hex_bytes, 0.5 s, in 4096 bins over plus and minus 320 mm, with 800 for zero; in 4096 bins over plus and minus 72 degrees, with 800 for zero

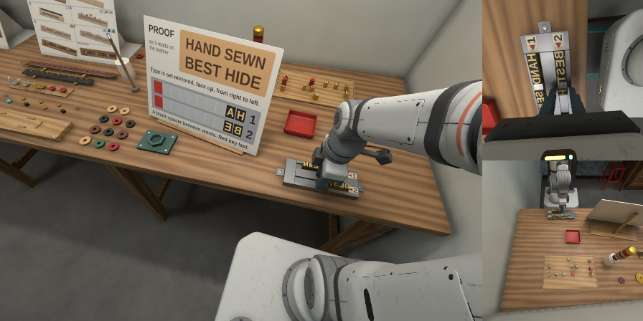R 215 499 278, 0 100 0, -23 0 -97, 26. Base. Camera 541, 0 83 56, 100 0 0

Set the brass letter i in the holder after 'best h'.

7CA69D7817F780169EC30800800800
